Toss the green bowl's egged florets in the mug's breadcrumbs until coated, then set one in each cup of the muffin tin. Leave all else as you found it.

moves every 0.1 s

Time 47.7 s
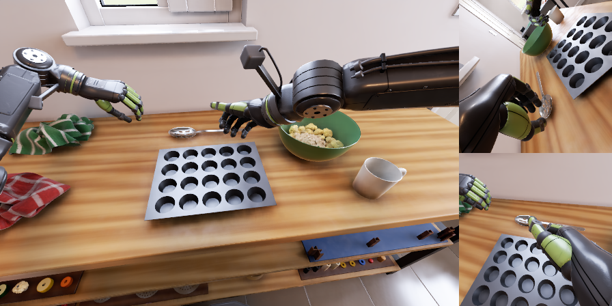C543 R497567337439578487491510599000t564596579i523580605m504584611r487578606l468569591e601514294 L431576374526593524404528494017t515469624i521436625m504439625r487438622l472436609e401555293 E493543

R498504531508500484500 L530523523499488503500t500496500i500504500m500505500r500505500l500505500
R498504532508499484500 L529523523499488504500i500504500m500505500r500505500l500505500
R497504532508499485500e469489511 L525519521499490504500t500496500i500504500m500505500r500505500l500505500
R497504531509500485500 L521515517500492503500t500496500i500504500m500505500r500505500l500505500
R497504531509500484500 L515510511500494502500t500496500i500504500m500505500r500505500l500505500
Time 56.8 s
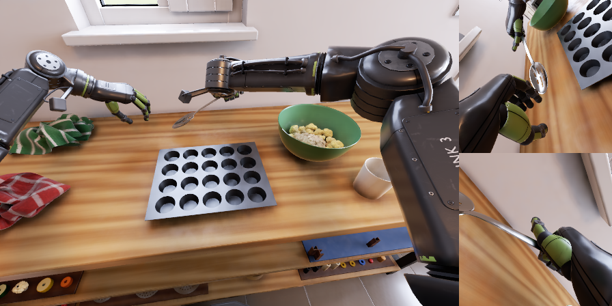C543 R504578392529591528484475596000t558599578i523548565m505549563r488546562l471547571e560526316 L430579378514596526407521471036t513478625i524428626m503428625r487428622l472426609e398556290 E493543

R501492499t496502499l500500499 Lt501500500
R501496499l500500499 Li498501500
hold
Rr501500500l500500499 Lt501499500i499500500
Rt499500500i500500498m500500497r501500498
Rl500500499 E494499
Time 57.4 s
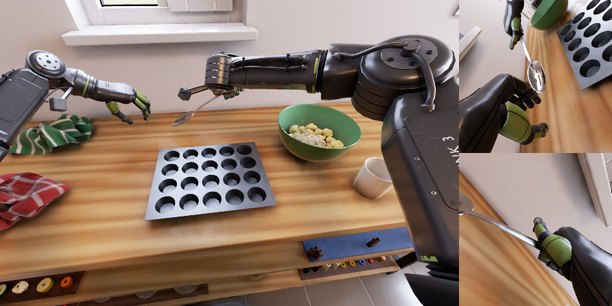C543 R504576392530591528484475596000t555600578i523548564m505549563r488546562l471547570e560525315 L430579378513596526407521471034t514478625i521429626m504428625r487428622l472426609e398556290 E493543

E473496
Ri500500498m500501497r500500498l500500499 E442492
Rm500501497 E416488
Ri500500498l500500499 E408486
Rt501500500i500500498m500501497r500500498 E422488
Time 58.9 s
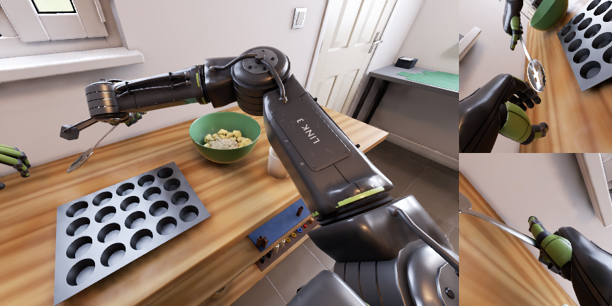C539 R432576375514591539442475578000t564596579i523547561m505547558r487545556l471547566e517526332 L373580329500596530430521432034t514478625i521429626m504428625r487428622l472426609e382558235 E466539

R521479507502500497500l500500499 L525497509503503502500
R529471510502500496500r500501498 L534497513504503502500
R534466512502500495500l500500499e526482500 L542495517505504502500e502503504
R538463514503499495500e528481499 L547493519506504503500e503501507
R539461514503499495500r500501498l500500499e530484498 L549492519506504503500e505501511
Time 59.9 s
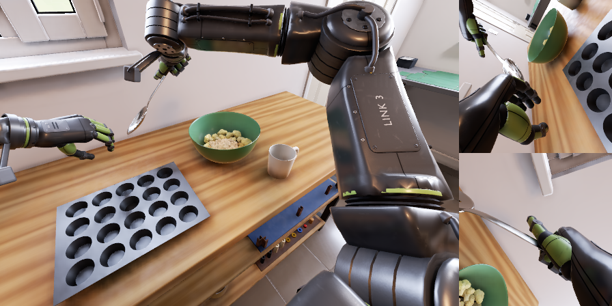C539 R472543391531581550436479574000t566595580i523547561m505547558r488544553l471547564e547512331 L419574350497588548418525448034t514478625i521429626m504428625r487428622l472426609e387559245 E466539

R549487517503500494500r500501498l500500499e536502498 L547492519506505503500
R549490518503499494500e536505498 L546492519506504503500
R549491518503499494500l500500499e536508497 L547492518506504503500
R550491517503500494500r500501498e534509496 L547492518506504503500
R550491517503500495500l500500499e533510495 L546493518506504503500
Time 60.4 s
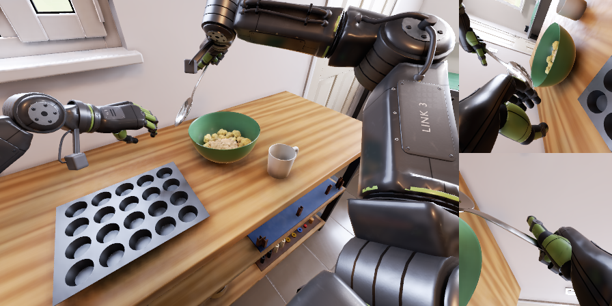C539 R500538401539574555433482572000t566595580i523547561m505546558r488544553l471547562e567515329 L445571361496582557413525458034t514478625i521429626m504428625r487428622l472426609e396557257 E466539

R549492517503499495500e531511495 L544496518506505502500
R548493518504499494500l500500499e529512494 L542502517506505502500
R548493518504500494500e527513494 L539509515506504503500
R549493517503500494500i500500498l500500499e525514493 L533514512505503503500
R547494516503499494500e523514493 L525515509505503502500
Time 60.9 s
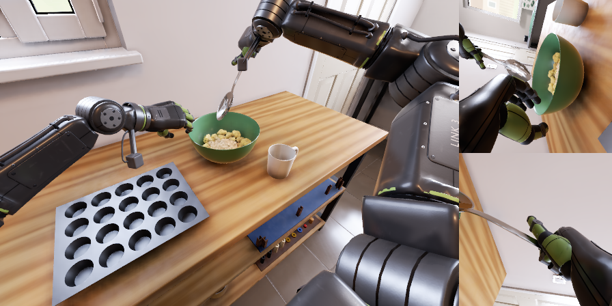C539 R525535411545566560430485570000t566595580i523547561m505546558r488543553l471547561e583522325 L465574370496577564409524466034t514478625i521429626m504428625r487428622l472426609e408558268 E466539

R543495515503499495500l500500499 L516513505
R536495512503500496500 L509507503502501500500
R524496508502500497500i500501498m500501497l500500499 L504503500501501500500
R514496504501500498500e505510501
R505497500
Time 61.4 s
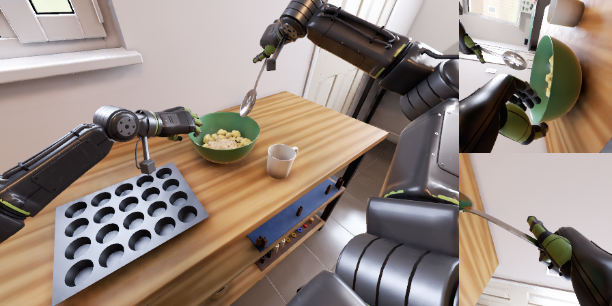C539 R542533418549560563428487568000t565596580i523547561m505546558r488543552l471547560e590529323 L470578372497574567408524469034t514478625i521429626m504428625r487428622l472426609e411561270 E466539

R501499499l500500499
hold
hold
R500498498l500500499
hold
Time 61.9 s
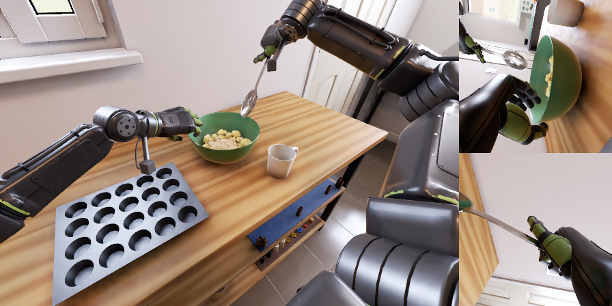C539 R543534418549560563428487569000t565596580i523547561m505546558r488543552l471547559e590529323 L470578372497574567408524469034t514478625i521429626m504428625r487428622l472426609e411561270 E466539

R499497497 L498498498
Rl500500499
hold
R499498498
Rl500500499
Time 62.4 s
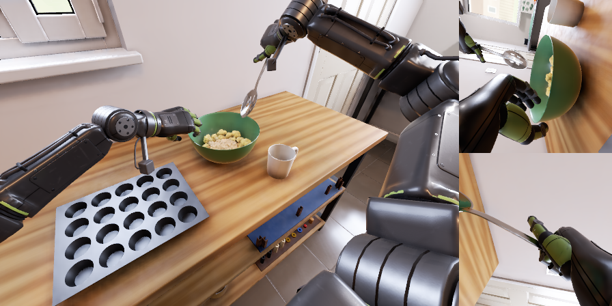C539 R542533418549560563428487569000t565596579i523547561m505546558r488543552l471547558e590529323 L469578372497574567408524469034t514478625i521429626m504428625r487428622l472426609e411561270 E466539

hold
hold
Rl500500499
hold
hold
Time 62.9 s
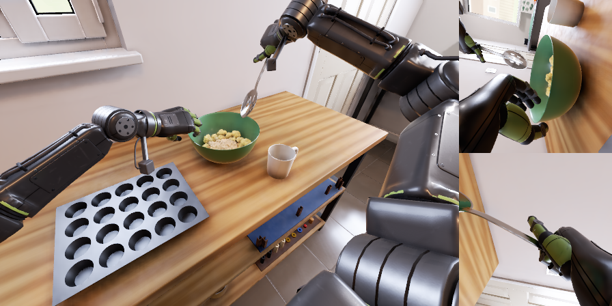C539 R542533418549560563428487569000t565596579i523547561m505546558r488543552l471547556e590529323 L469578372497574567408524469034t514478625i521429626m504428625r487428622l472426609e411561270 E466539

Rl500500499
hold
hold
hold
Rl500500499
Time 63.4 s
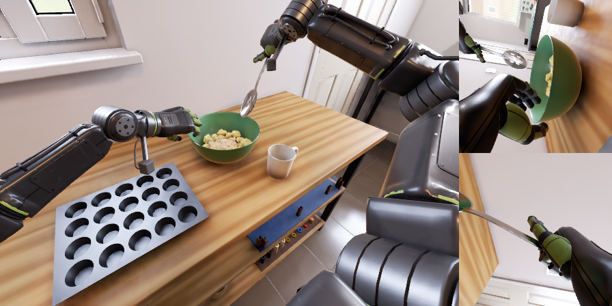C539 R542533418549560563428487569000t565596579i523547561m505546558r488543552l471547555e590529323 L469578372497574567408524469034t514478625i521429626m504428625r487428622l472426609e411561270 E466539

hold
hold
hold
hold
hold
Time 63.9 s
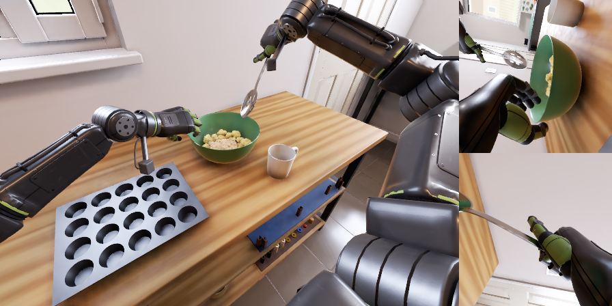C539 R542533418549560563428487569000t565596579i523547561m505546558r488543552l471547555e590529323 L469578372497574567408524469034t514478625i521429626m504428625r487428622l472426609e411561270 E466539

hold
hold
hold
hold
hold
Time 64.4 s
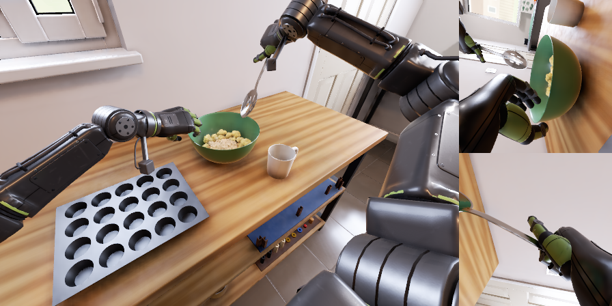C539 R542533418549560563428487569000t565596579i523547561m505546558r488543552l471547555e590529323 L469578372497574567408524469034t514478625i521429626m504428625r487428622l472426609e411561270 E466539

hold
hold
L500504503
L500510509
L500515513
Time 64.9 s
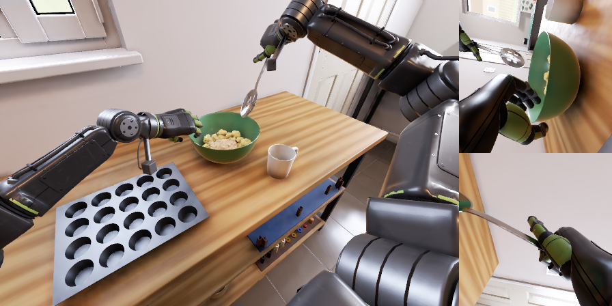C539 R542533418549560563428487569000t564596579i523547561m505546558r488543552l471547555e590529323 L469581375497575567408524469034t514478625i521429626m504428625r487428622l472426609e413562271 E466539

L500517515e516506508
L500514512e513502506
L499508508t501494500i500506500m500505500r500505500l500505500e510500505
L498503503e505497503
Lt500494500i500506500r500505500l500505500e502497501
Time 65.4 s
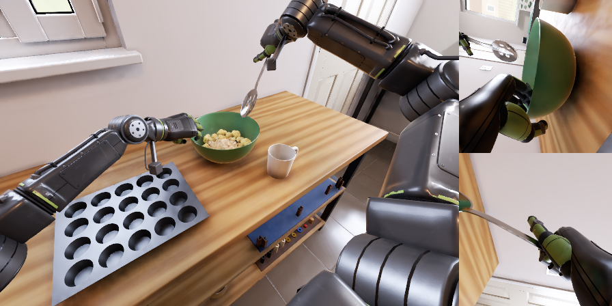C539 R542533418549560563428487569000t564596579i523547561m505546558r488543552l471547555e590529323 L469587380497574567408524470025t515473625i521434626m504433625r487433622l472430609e418563273 E466539

Lt500495500i500506500m500505500r500505500l500505500
R500500499 L500500498t500495500i500506500m500505500r500505500l500505500e501497501
R501507500 Lt500495500i500506500m500505500r500505500l500505500e501494502
R502515502 L500498499t500495500i500506500m500505500r500505500l500506500
R502523503 Lt500495500i500506500m500505500r500505500l500506500e501495500
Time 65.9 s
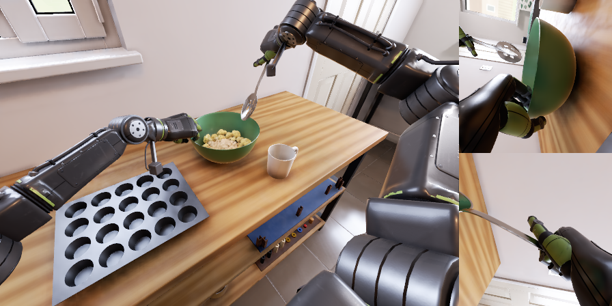C539 R543538419549560563428487569000t564596579i523547561m505546558r488543552l471547555e591531323 L469587380498574567408524470010t515466625i521442626m504439625r487439622l472438609e418561273 E466539

R503529505500499500500 L500499498t500495500i500507500m500505500r501500500l500506500
R502530504 Lt500495500i500502499m500505500r500499499l500506500
R501529502 L498499498t500495500m500505500l500506500
R497524499 Lt500495500m500500499r500499500l500505500
R494520496 Lt500493497i499509498m500502498r500501500l500505500
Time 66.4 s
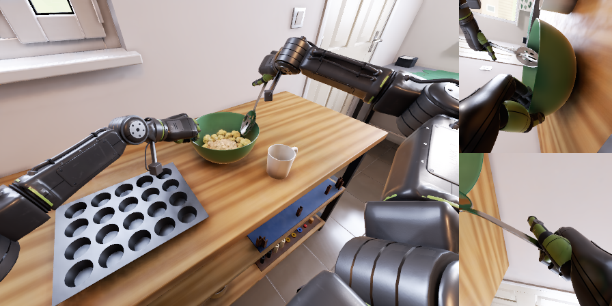C539 R543555421549560563428487568000t564596579i523547561m505546557r488543552l471547555e593537324 L469588380498574567408524470002t515459625i521443626m504442626r487438621l472446610e418560273 E466539

R491517496 L499500498t502482492i499515496m500506497
R489516497 Lt503473485i498522492m501510496r500504499
R485513500 Lt504471484i498522490m501510495
R481508503 Li497522490m501510496r501504499l500501500
R475504508r500501498 Li498522490
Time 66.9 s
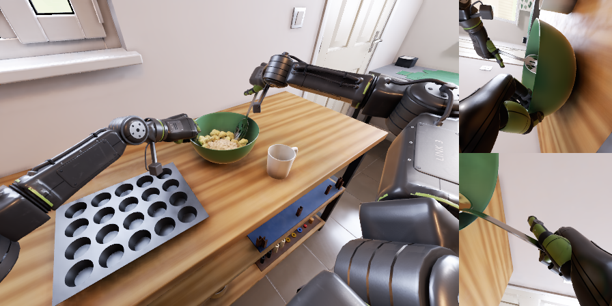C539 R535562422549560563428487568000t564596579i523547561m505546557r488543552l471547555e589537327 L469588380498574567408524470000t516457623i522445626m505444625r488441621l472449610e417560273 E466539

R470500511500500500500
R465498507i500501498
R464498500
R465497491
R468497482
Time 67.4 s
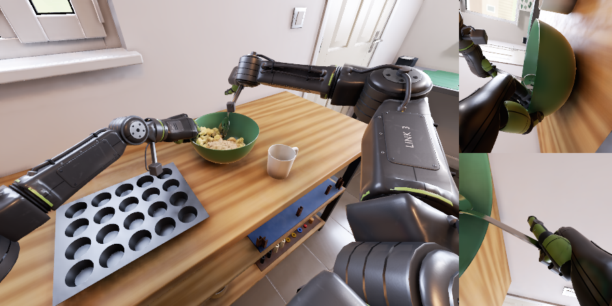C539 R517563423550560563428488568000t565596580i522547561m505546557r488543552l471547555e575533333 L469588380498574567408524470000t515457623i520445626m505444625r488441621l472450610e418560273 E466539

R474498472
R482497466500500501500
R492497463e508496495
R502499462e515498492
R513499464e523503490
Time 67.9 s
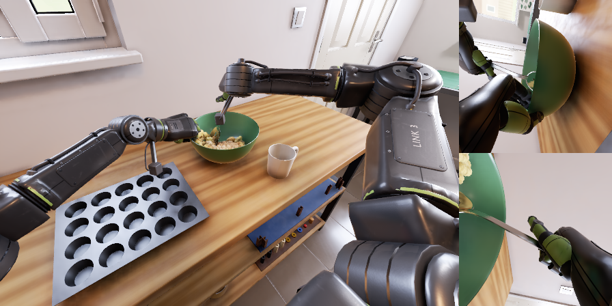C539 R511562406549559564428487568000t564596580i522547561m505546557r488543552l471547555e577531332 L469587380498574567408524470000t515457623i520445626m505444625r488441621l472450610e418560273 E466539

R522498469
R530499478 Lt504472486i499523490
R535499487
R536499498
R535499508
